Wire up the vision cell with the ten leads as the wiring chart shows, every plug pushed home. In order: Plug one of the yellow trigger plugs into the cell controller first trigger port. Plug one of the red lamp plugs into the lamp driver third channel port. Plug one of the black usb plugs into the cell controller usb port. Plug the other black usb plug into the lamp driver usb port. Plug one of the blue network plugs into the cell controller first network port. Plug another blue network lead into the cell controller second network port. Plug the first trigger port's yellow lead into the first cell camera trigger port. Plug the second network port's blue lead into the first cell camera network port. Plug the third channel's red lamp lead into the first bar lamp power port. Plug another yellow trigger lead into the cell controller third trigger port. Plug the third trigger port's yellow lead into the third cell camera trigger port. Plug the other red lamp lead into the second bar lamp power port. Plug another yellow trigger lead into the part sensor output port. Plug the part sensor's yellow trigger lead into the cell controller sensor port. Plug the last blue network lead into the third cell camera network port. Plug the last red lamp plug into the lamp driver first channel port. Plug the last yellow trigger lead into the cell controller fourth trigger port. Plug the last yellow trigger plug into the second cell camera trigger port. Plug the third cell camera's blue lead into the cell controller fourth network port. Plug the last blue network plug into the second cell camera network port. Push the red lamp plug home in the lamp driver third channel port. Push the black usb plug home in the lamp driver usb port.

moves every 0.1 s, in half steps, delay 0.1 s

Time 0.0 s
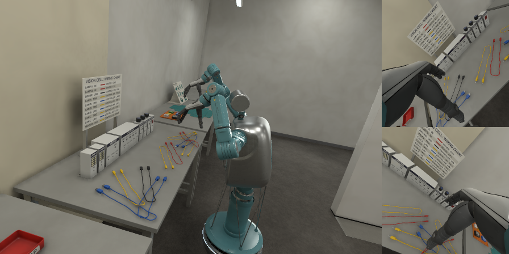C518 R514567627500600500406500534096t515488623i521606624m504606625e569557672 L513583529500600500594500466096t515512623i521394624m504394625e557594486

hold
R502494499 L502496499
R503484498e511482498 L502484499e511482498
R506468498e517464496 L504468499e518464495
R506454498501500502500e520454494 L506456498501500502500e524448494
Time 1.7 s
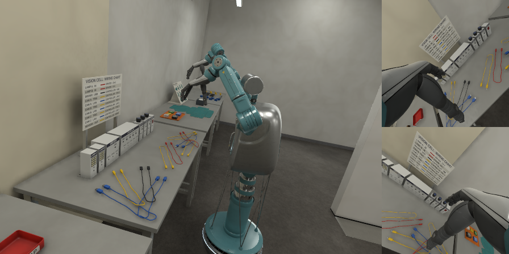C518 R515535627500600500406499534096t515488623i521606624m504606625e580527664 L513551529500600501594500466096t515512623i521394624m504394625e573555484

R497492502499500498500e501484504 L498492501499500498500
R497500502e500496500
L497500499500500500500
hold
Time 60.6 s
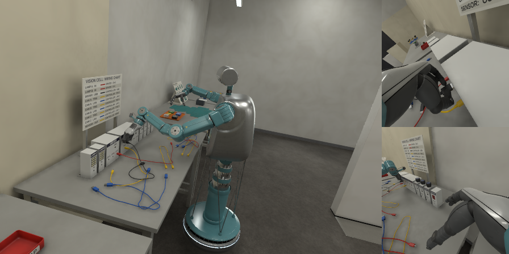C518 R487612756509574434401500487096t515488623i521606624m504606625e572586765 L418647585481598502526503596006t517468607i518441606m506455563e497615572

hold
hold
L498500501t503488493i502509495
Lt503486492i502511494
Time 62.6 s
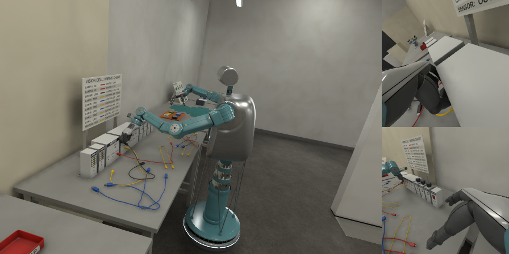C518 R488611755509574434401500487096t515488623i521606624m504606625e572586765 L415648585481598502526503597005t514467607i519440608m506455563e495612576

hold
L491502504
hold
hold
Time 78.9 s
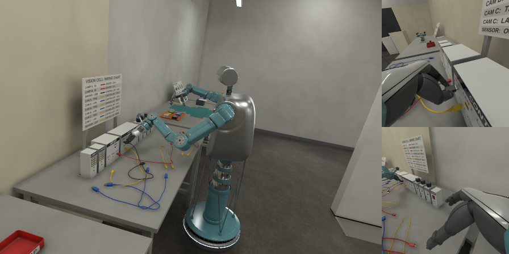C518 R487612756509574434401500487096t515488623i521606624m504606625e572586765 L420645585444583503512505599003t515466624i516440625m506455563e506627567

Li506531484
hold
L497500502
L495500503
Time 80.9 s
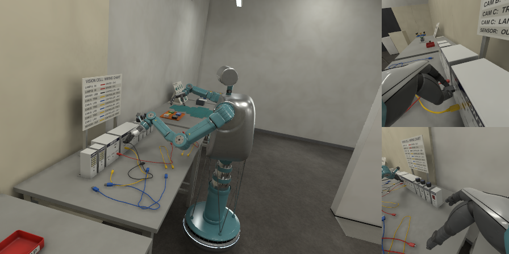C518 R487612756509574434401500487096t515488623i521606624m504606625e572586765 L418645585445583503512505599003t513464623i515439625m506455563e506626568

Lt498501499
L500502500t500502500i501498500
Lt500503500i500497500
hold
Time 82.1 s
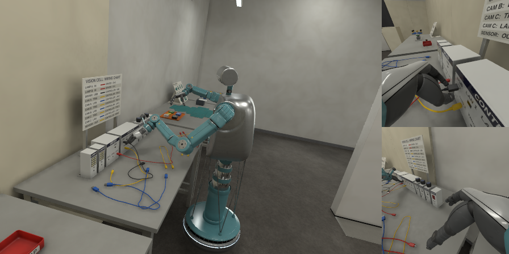C518 R487612756509574434401500487096t515488623i521606624m504606625e572586765 L422646584438578511518501598012t514472624i515433625m506457570e511631562

L508502497502504506500m500500502
L504500499m500500502
Lm500500502
Lm500500502
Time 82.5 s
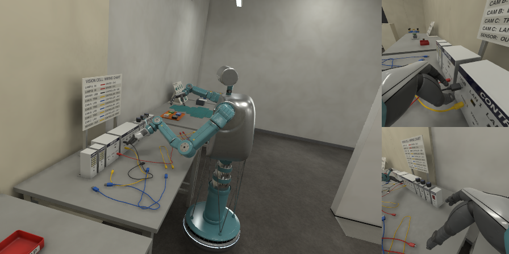C518 R487612756509574434401500487096t515488623i521606624m504606625e572586765 L423646584435574514522500598013t515473624i515434625m506457572e515633558

Lt500498500i500503500
Lt501496500i501505500
Li501505500
Lt500496500i500505500
Lt500497500i500504500
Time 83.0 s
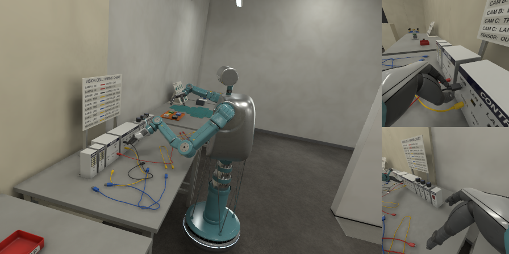C518 R487612756509574434401500487096t515488623i521606624m504606625e572586765 L423646584435575514522500598007t515469624i516438625m507457574e515633558

Lt500497500
Lt500501500
Lt500496499i501506498m500500499
Lt501490497i502512496m500500497
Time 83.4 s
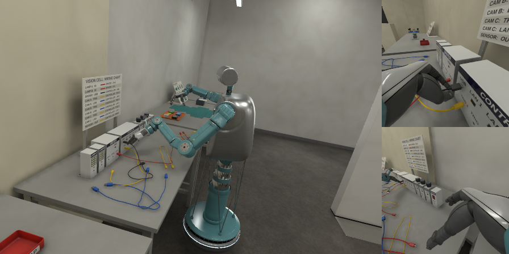C518 R487612756509574434401500487096t515488623i521606624m504606625e572586765 L423646584435575514522500598004t515467624i516441626m507457574e515633558

Lt502479492i504521491
Lt504472486i506528484m500500497
Lt504471485i506529483m500500497
Lt503472486m500500497
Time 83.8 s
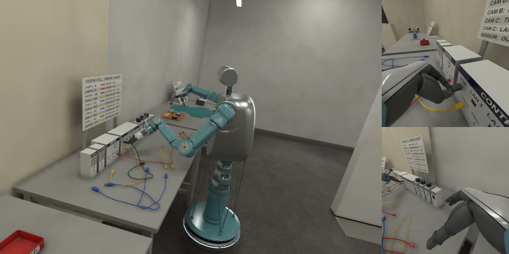C518 R487612755509574434401500487096t515488623i521606624m504606625e572586765 L423646584435574514522500598000t516461622i517446624m507457571e515633558

Lm500500497
Lt504472486i507530483m500500497
Lm500500497
hold
Lt504471486i507531483m500500497
hold
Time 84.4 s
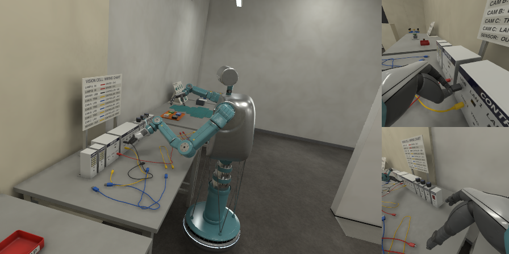C518 R487612756509574434401500487096t515488623i521606624m504606625e572586765 L423646584435574514521500598000t516460622i516446624m507457566e515633559

hold
L495502503t504470485i507533482m500499498
L493502504
L489500505e493494500
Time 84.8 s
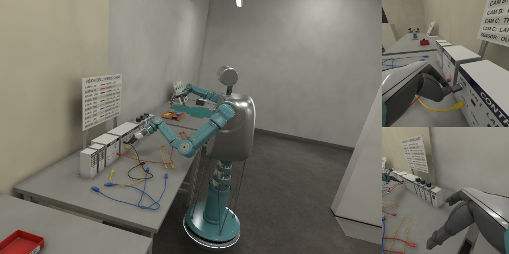C518 R487612756509574434401500487096t515488623i521606624m504606625e572586765 L423646584435575514522500598000t515455621i517449624m507456564e515633559

L487500506t501506503i500499501m499501511
L484498505t501503504i500501501
L486498507
Lt501498500i500503499m500499504
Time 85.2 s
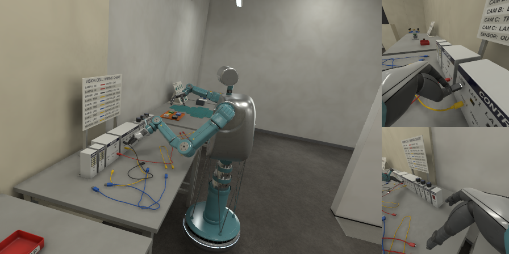C518 R488611755509574434401500487096t515488623i521606624m504606625e572586765 L423646584435575514521500598000t514459623i516447626m506457571e514632559

L497504499500500500500t503484494i504519493m500499499
Lt504472486i506531484m501500497
Lt506466481i508537478
Li508535479m500500497
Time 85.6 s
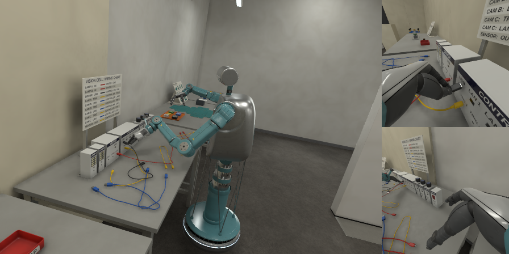C518 R487612756509574434401500487096t515488623i521606624m504606625e572586765 L423646584436575513521501598000t514457624i517449626m506456572e514632559

Lt507469483i508534480m500500497
Lt508472484i507532481m500500497
Lt508470484i507533480m500500497
L496498501i507534479m500500497
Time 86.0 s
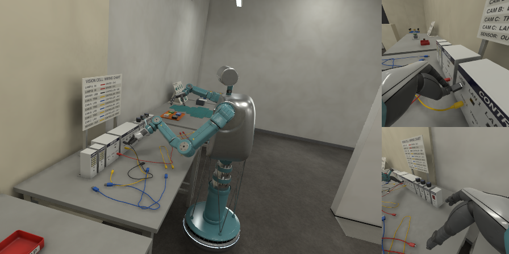C518 R487612756509574434401500487096t515488623i521606624m504606625e572586765 L423646584436575513521501598000t510455623i517450625m506456569e514632559

L497494499t509469483m500500497
L497492499m500500497
L492492503
L489494505t509473486i506530482m500499498
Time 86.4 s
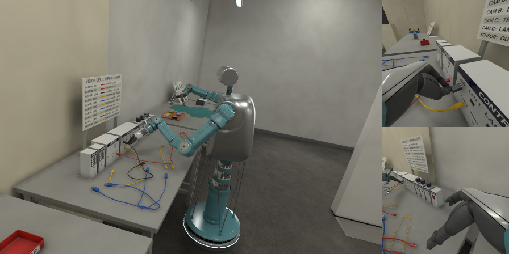C518 R487612756509574434401500487096t515488623i521606624m504606625e572586765 L423645584436575514521501598000t510454622i517451625m506456565e513632559

L487496506t509483492i503518490m500499499
L491498504t508485494
L492500503t509484493i503512492m500501500
L494500502t507502503i499495502m500501501
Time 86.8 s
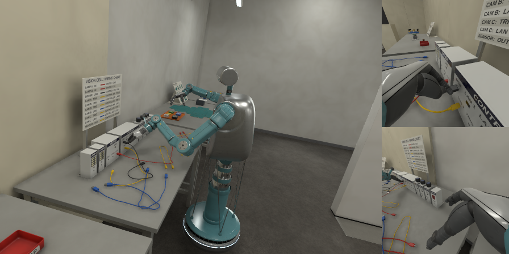C518 R487612756509574434401500487096t515488623i521606624m504606625e572586765 L421644585436575513521501598000t509446619i519463620m506455564e512631560

L494500502t507511505i498486505m500502504
Lm500502506
Lt510484493i503515492m500501502
Lt508491497i502510495m500499497
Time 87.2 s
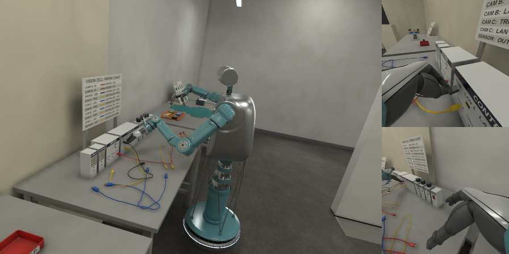C518 R487612755509574434401500487096t515488623i521606624m504606625e572586765 L421644585436575513521501598000t507448620i518458622m506456566e512631561

Lt508498501i501501500m500500497
L497494499t506510505i499487504m500500498
L499488498t505510505m500501501
L502486499t505512505i499487503m500501501
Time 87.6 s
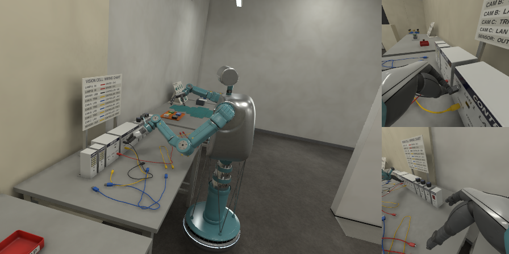C518 R487612755509574434401500487096t515488623i521606624m504606625e572586765 L421644585436575513521501598000t507448621i519459622m506455565e512631561

L503486501t505518504i499483503m500502506
L504492499t505518502i499479502m500500505
Lt505517501i499481501m500500506
Lt502511500i498490500m500500505
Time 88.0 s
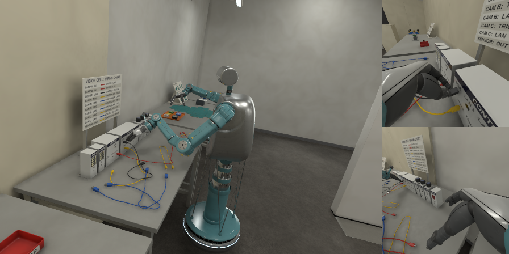C518 R487612756509574434401500487096t515488623i521606624m504606625e572586765 L421641585435575514521501598000t511463625i518442625m506456570e511630560

hold
Lt501503500
Lt501501500
hold
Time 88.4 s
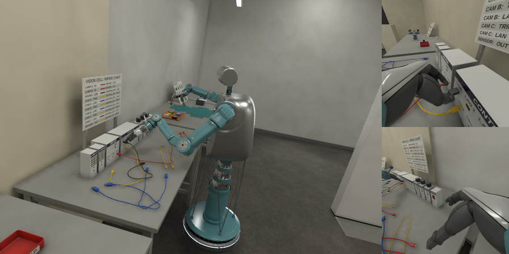C518 R487612756509574434401500487096t515488623i521606624m504606625e572586765 L422641585435575514521500598015t514474625i516432625m506456574e511630560

L498502501t502500500i499501501
L492506503
L488508503
L485512503501502502500
L487514502
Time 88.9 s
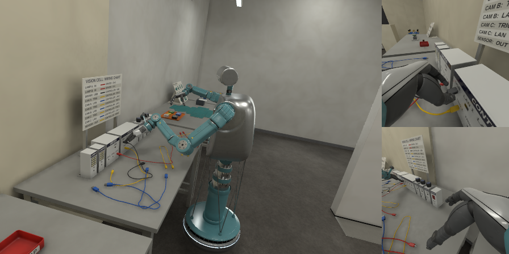C518 R487612756509574434401500487096t515488623i521606624m504606625e572586765 L420642585435575514521500598015t515474625i515432626m506456574e511630561

L491516501
L496512501
L499510498
L499506498501500502500
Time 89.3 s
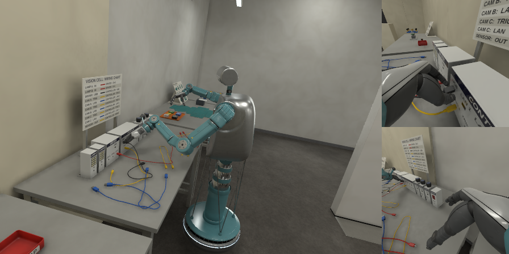C518 R487612756509574434401500487096t515488623i521606624m504606625e572586765 L418645585435575515522500598015t515474625i515433626m506456574e511630562

hold
L500500500
Lt500496500i500504500
Lt500495499i500505499
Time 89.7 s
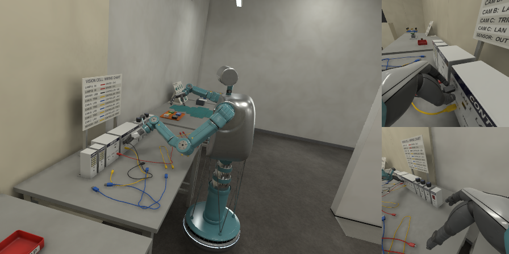C518 R487612756509574434401500487096t515488623i521606624m504606625e572586765 L418646585435574515522500598015t515474625i515433626m506456574e512631561

Lt501486496i502514496m500500498
Lt500499499i500502499m500500499
Lt500492498i501509498m500500498
Lt501485496i502516495m500500497
